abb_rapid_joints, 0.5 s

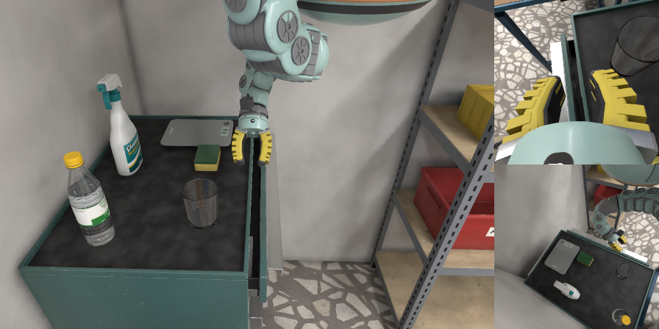R joints 89 -3 36 18 -78 39 -146, 173 -88 1086, 56 51 -66, 69 -73 2, 32. Torso joints 924. Camera 618 383 1522, -55 -60 -57, -73 68 -1
MoveAbsJ [88.9,-2.8,35.9,18.2,-78.1,39.3,-145.9], vmax, fine, tool0;
g_MoveTo 31.5;
Set_torso [923.8];

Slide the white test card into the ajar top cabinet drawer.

Stop;
